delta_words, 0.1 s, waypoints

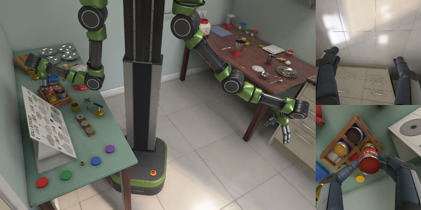R -662 868 1122, 0 100 -1, 6 -1 -100, 41, tips 0 -29 145, 12 30 146, -12 30 147. L 740 885 820, 13 99 -7, -37 11 92, 126, tips 0 75 145, 12 -74 147, -12 -74 147. Base. Camera 1012, 4 66 75, 100 -6 0

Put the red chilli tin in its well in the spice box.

R left 48 down 22 away 52 cw 12 close 14t500519494i500482495m500481495 L right 0 B500500501
